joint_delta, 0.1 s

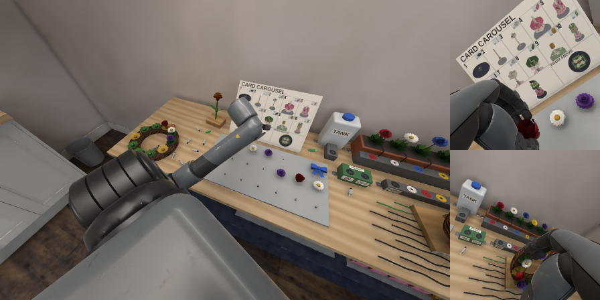R joints 30 79 2 126 74 -93 43, 520 -312 419, 0 0 -100, 100 0 0, 96, tips 17 -13 122, 29 106 123, 6 107 125, -18 107 121. L joints 5 26 -6 124 4 -95 41, 520 326 173, 0 0 -100, -90 -44 0, 27, tips 17 -25 123, 26 -69 124, 6 -69 124, -13 -42 57. Torso joints 718. Base. Head 45 50. Camera 105 54 649, 46 46 -76, 71 -71 0

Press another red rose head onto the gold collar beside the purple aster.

R500500500500499500500500t500500500 L432515566548540514454486t501487497i499506499m500506498r500501500 B500500500 E500500
